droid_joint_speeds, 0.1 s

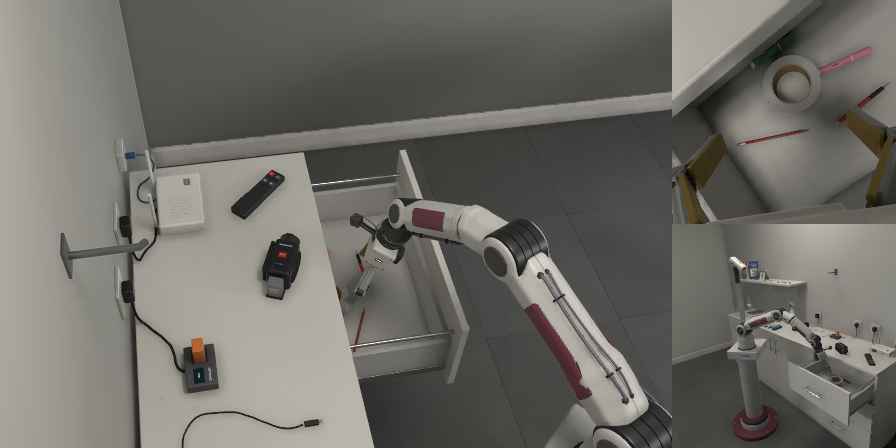R joints 17 61 67 26 40 -59, 731 -130 167, 31 20 -93, 42 -91 -6, 144. Camera 88 844 1754, 38 -52 -76, -78 -63 4

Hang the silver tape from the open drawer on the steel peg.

[-0.02, 0.47, -0.47, 0.30, -0.08, -0.44, 0.00]
